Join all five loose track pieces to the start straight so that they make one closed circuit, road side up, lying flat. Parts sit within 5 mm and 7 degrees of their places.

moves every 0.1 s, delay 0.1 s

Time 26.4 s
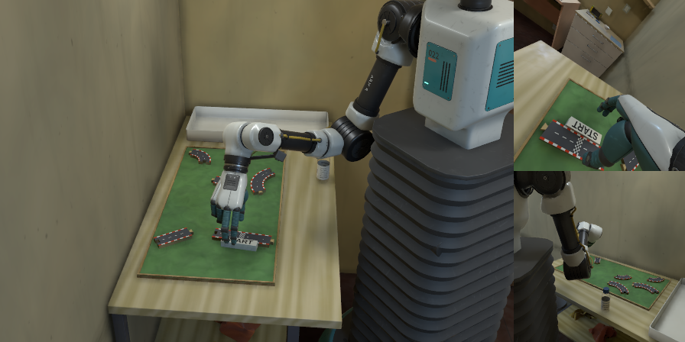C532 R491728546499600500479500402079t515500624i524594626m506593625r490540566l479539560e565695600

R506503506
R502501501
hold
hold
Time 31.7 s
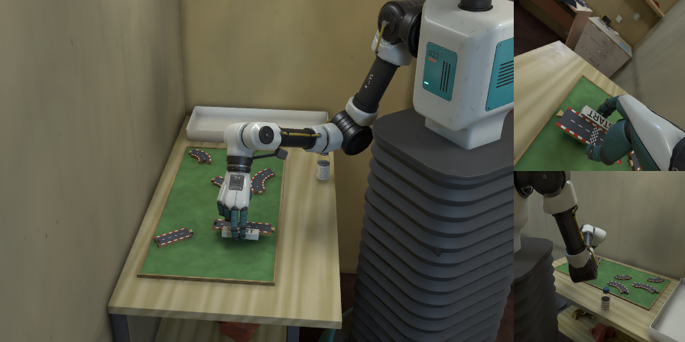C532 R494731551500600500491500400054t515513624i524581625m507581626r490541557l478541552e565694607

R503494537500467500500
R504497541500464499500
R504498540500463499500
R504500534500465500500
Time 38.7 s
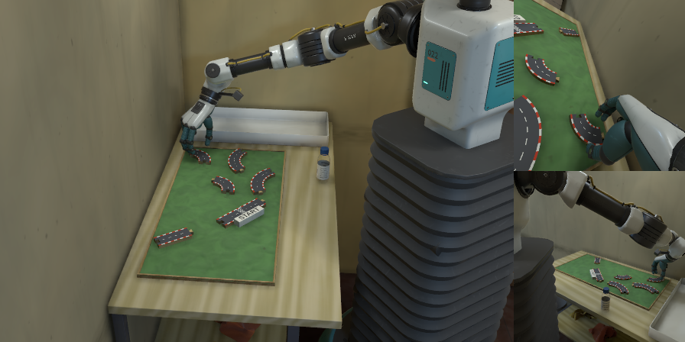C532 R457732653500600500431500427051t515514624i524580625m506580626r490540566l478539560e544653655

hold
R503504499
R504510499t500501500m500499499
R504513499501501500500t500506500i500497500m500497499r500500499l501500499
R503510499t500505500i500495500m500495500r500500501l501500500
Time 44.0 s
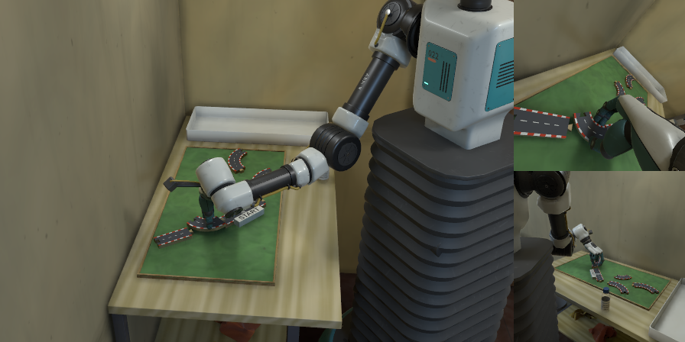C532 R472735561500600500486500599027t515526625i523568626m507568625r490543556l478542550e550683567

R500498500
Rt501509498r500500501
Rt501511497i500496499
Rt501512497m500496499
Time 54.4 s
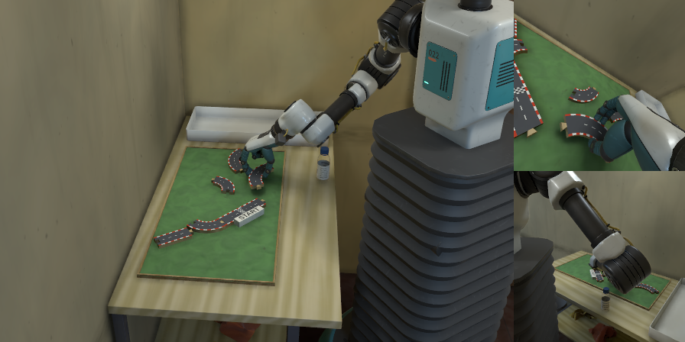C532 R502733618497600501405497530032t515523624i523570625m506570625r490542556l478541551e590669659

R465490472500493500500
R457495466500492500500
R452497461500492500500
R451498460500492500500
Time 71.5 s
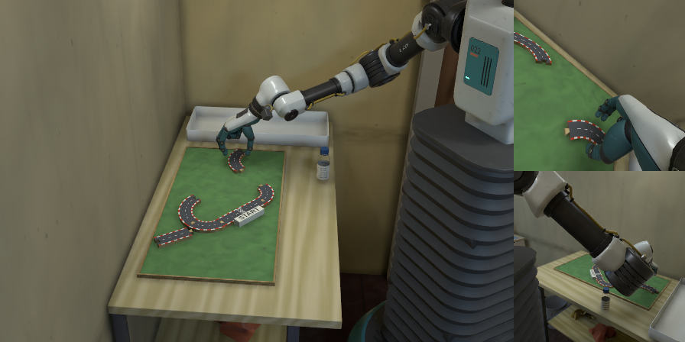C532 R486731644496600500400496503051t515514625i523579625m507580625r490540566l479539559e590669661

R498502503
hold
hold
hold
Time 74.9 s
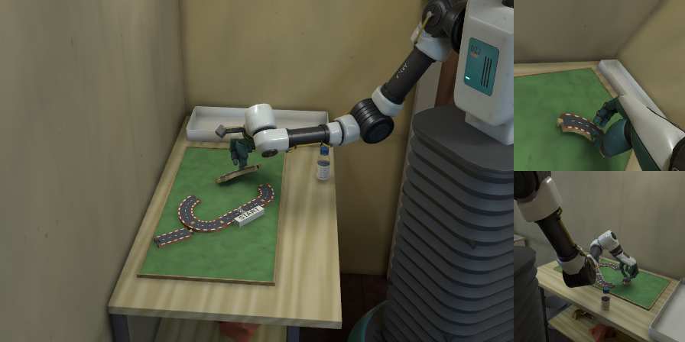C532 R490729621498600503467497594011t516538621i523563624m506564623r490542556l478541551e579689612

R503506490500520500500t498488504i501505502m501505503r500498510l501498508
Rt498485505i501506502m501505503
hold
Ri500501500l500500502
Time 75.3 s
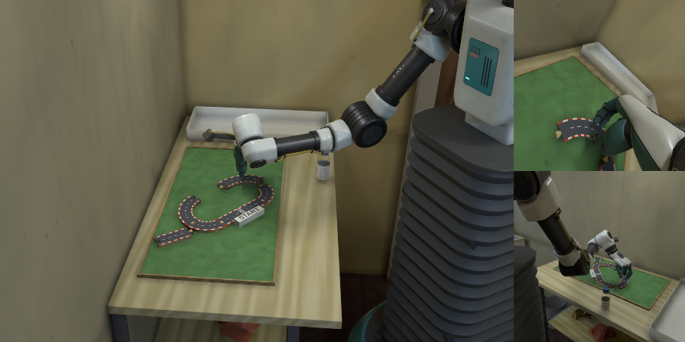C532 R491732616499600504495496600018t515533623i523565625m506566625r490540564l479539557e573686603

R501497500500498500500t500491500i500507500m500507500
R499493503499493500500t500485500i500514500m500514500
R498492505499488500500
R497498507499484500500
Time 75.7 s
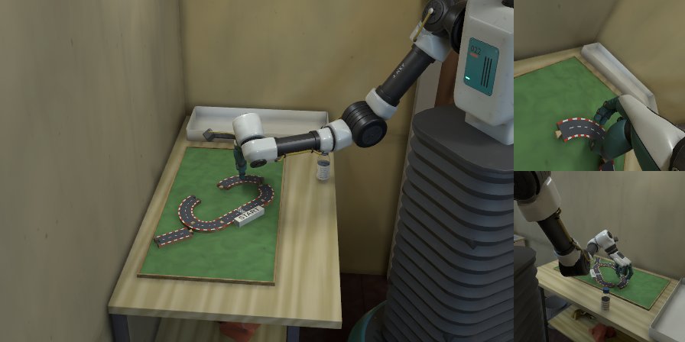C532 R491731617499600503492496600037t515521624i524573625m507573625r490540566l479539559e573686604

R498505505498485500500
R499506503498490500500
R500502501499495500500
R500500500499498500500
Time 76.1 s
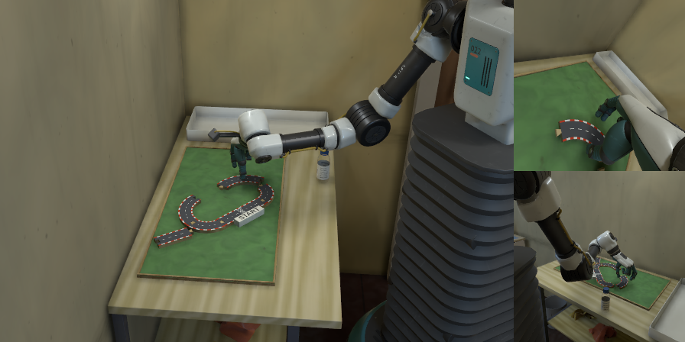C532 R490732619499600501474499597052t515514624i524580625m507580625r490540566l479539559e576688609

hold
hold
hold
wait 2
R502498500
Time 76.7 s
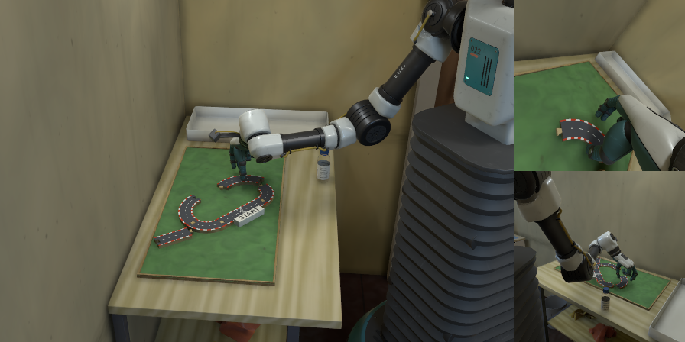C532 R490733619500600500473500596052t515513624i524580625m507580625r490540566l479539559e577688610

hold
R502497500
hold
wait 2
R502506499
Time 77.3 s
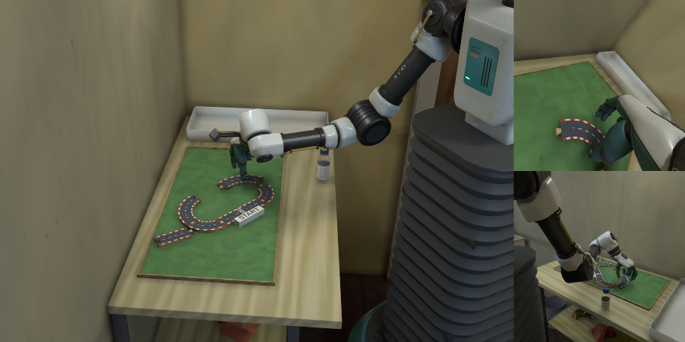C532 R490732619500600500473500596052t515513624i524580625m507580625r490540566l479539559e577688610

R502512498501499500500t501502500
R502514498t501506500i500497500m499498500r500500499l500500499
R501510499t500505500i500495500m500495500r500499500l500499500
R501506500t500504500i500495500m500495500
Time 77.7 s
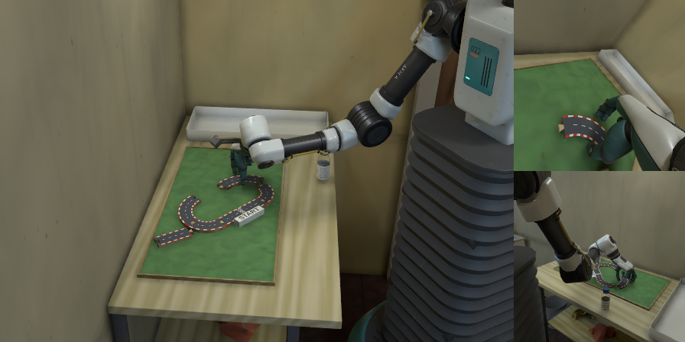C532 R490737619500600501472499596047t515517624i524579625m506579625r490540566l478539559e577688609

R501503500t500499500i500499500m500499500r500500501l500500501
Rt500506499i500498500m500498500r500501499l501501500
R501499499t500499500i500499500m499500500r500501500
Rt500505499i500497499m500497499r500500499l500500499
Rt501511498i499494499m500494499r500500497l500500497
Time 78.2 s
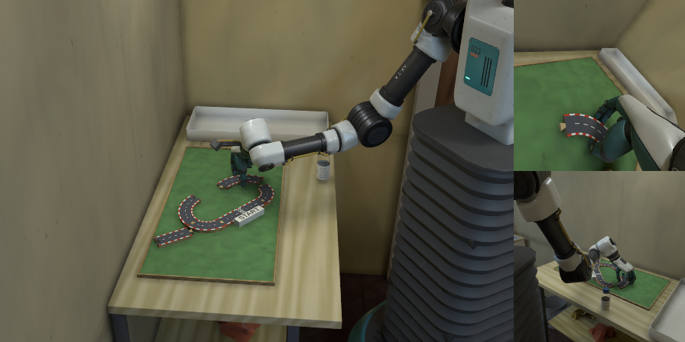C532 R490739619500600501472499596039t515521624i524574625m506575625r490541566l479539559e577689608

Rt501517496i499491499m500491498
Rt501515497r500500497l501501497
Rt501515497i500491499m500491498r500500497l501501498
Rt501516496l501501498
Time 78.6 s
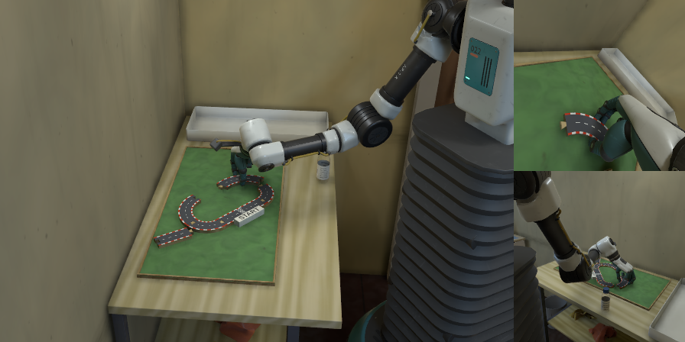C532 R490739619500600501472499596032t515524624i523571625m506572625r490540562l479540556e577689608

Ri499491498r500500497l500500498
Rt501517496i499492498l500500498
Rr500501497l500500498
hold
R501495500l500501498
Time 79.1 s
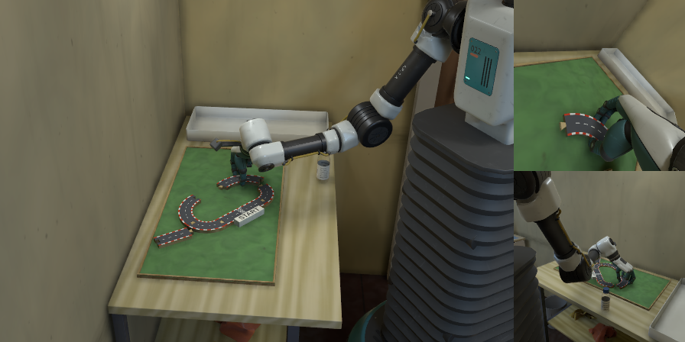C532 R490739619500600501472499596032t515524624i524571625m507571625r490541558l479540553e577689608

R501488500r499501498
R502481498500504500500
R503478495500511500500
R505483492500517500500
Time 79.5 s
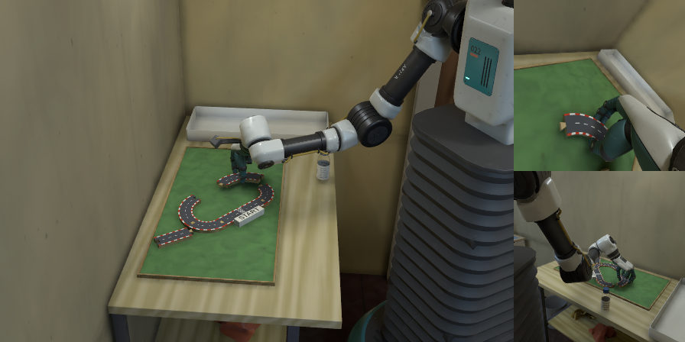C532 R490736619500600501473499596032t515524624i524571625m507571625r490542556l478541551e577688609

R505493492500520500500
R505502493501517500500
R503505496501511500500
R502505498
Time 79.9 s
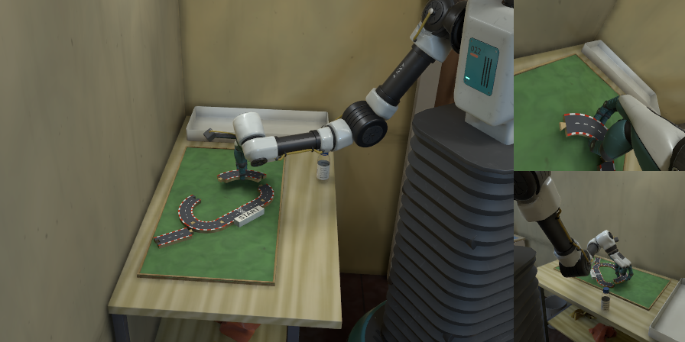C532 R492733616500600501496499600032t515524624i524571625m507571625r490542556l478541551e573686604

R502503500
R501501500
hold
hold
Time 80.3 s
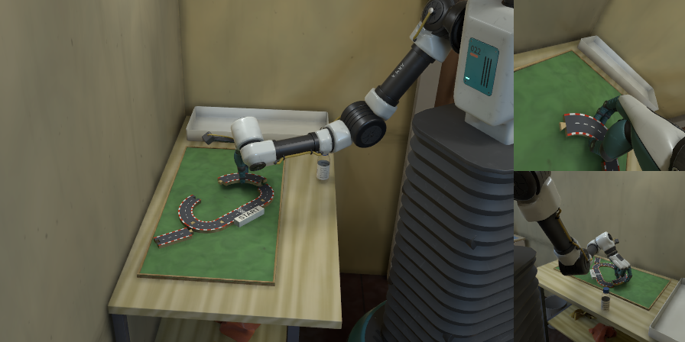C532 R492735616500600502500498600032t515524624i524571625m507571625r490542556l478541551e572686603

R501498499
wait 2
R501499499500501501500
R501501499
R501502499
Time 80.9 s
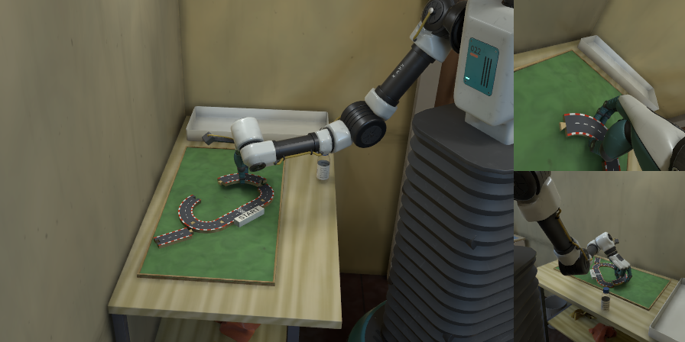C532 R492735616500600502500498600032t515524624i524571625m507571625r490542556l478541551e572686602

R501501500
R501501500
R501501500
R501502500
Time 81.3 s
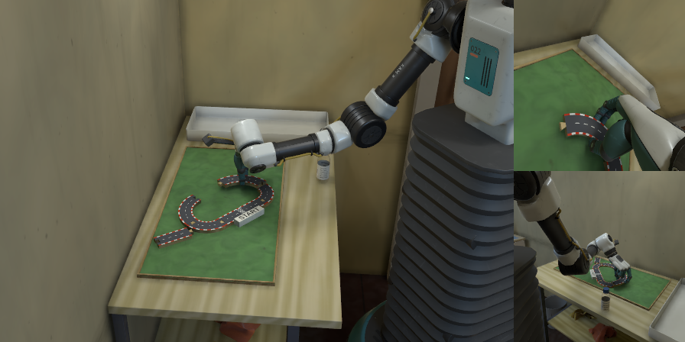C532 R492737616499600502500498600032t515524624i524571625m507571625r490542556l478541551e572686602

R501502499
R501502499
R501502499
R501501500
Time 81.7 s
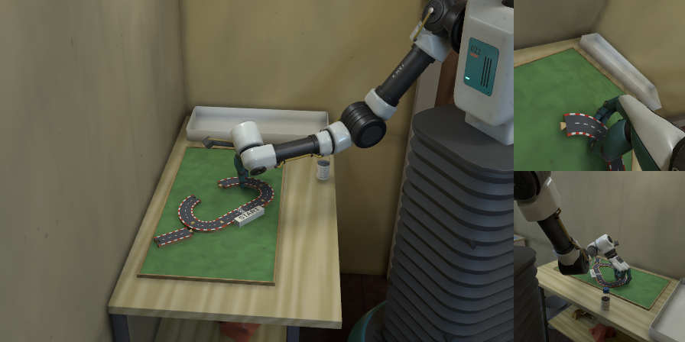C532 R492738615500600502500498600032t515524624i524571625m507571625r490542556l478541551e572686602

hold
hold
Rt501513497i499494499m499494498r500501500
Rt500504499i500498499m500498499
Rt500499500i500501500m500501500r500499500
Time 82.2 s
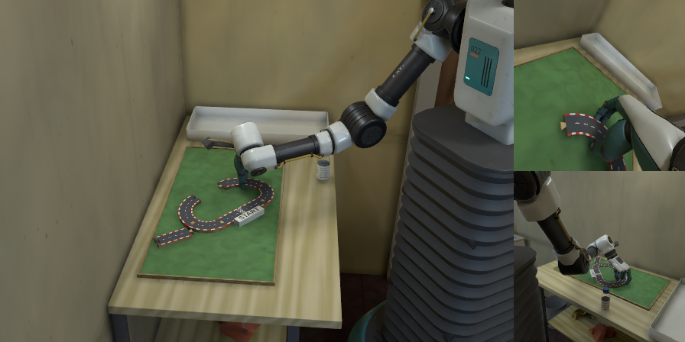C532 R492739615499600502500498600032t515524624i524571625m506572625r490542556l478541551e572686602

Rt500497500i500503500m500503500r500499500
Rt500495500i500505500m500505500
Rt500496500
Ri500502500m500501500
Rt500498500
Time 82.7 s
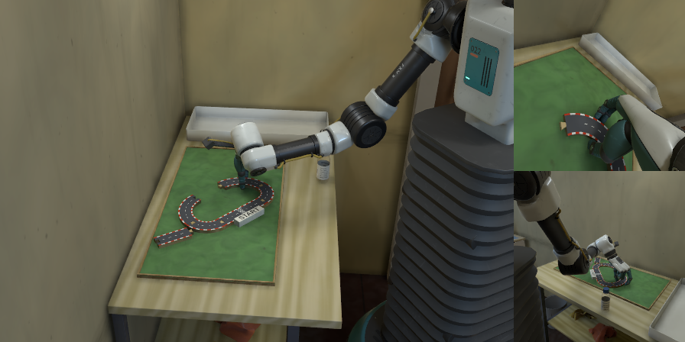C532 R492739616499600502500498600042t515520624i524576625m506577625r490541556l478541551e572686602

R501497499t500498500
R501492499
R501484499t500498500r500500501l500499501
R501476500m500501500r500499502l501498503
R501472500r500499505l501498505
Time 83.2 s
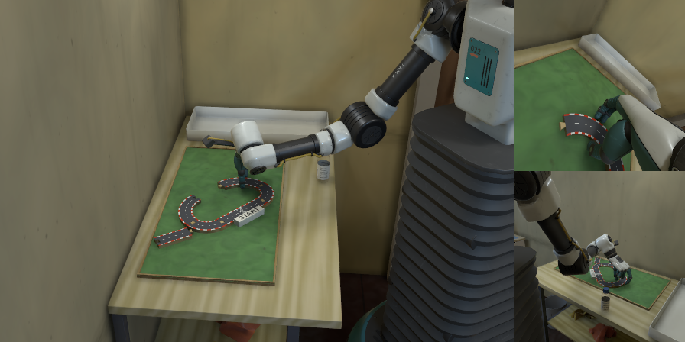C532 R492736615499600502500498600044t515518624i524576625m506576625r490541556l478541551e572686602

R501479500
hold
Ri500501500r500501504l500500502
hold
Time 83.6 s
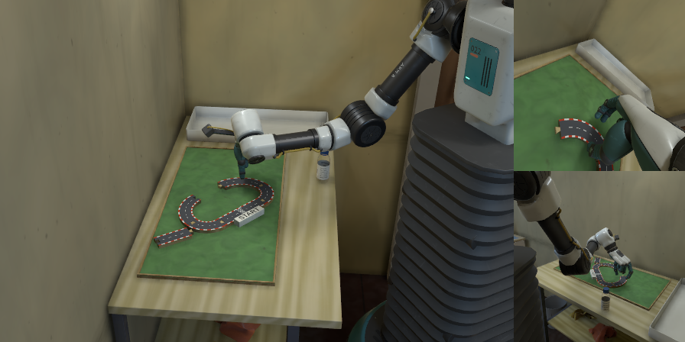C532 R492729615499600502500498600045t515517624i524576625m506577625r490540561l479539556e572685603

Rr500500502l500500502
Rr500500502 B503500504
Rl501500502 B511499515
Rr500499501 B522497530
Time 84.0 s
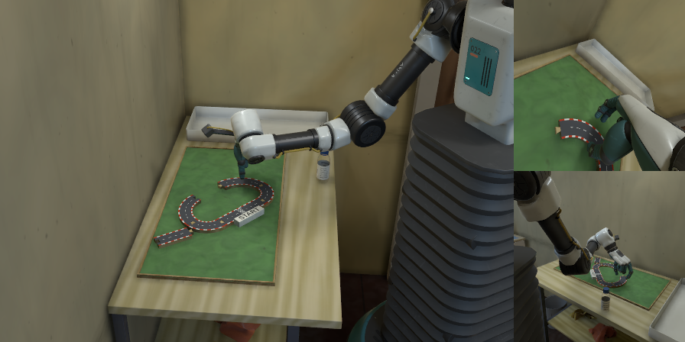C532 R492729615499600502500498600045t515517624i524577625m506577625r490541565l478539558e571685603

B532496544
B539496552
B541496555
B539497552
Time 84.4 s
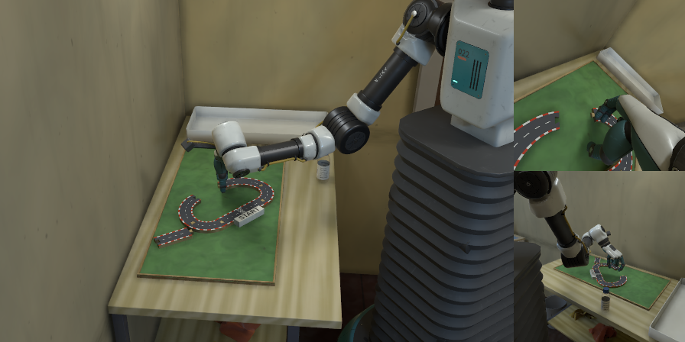C532 R476730593499600501489499599045t515517624i524577625m506577625r490540566l479539560e556685590

R503497500 B532497544
B523498532
B511499516
hold
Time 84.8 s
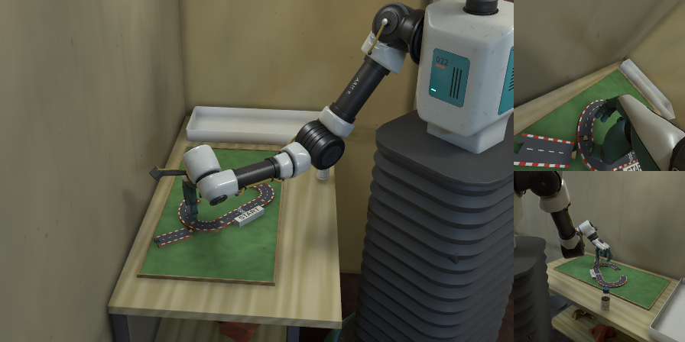C532 R461730565499600502476498597045t515517624i524577625m506577625r490540566l479539560e542686574

hold
hold
hold
hold
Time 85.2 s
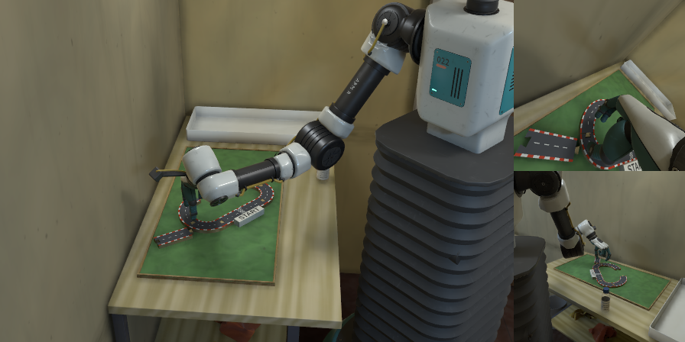C532 R461729565499600501475498597045t515517624i524577625m506577625r490540566l479539560e541686573

hold
hold
hold
hold
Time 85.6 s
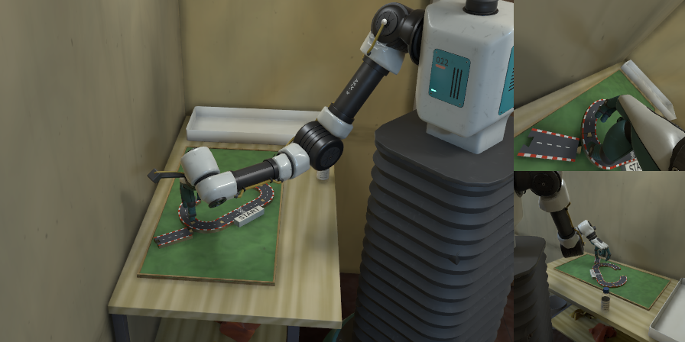C532 R460729564499600502475498597045t515517624i524577625m506577625r490540566l479539560e541685572

hold
hold
R490499484500493500500t500497500i500503500m500503500
R480500470500486500500
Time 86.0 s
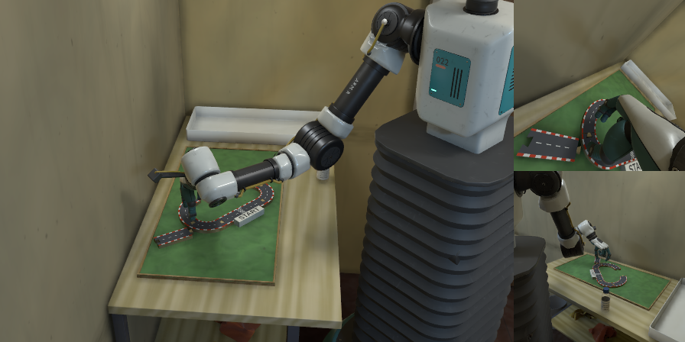C532 R460729564499600502475498597046t515517624i524577625m506577625r490540566l479539560e541685573

R476503462499481500500
R479507467500481500500
R487507478499486500500
R493504489
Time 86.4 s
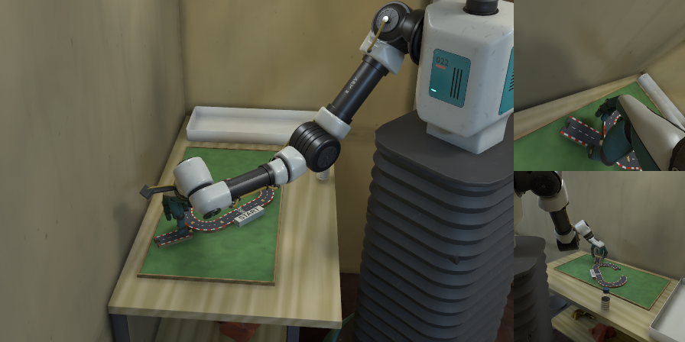C532 R452732551500600501453499589051t515514624i524580625m506580625r490540566l479539560e538681564

R499500497499498500500
R500498499500499500500
hold
hold
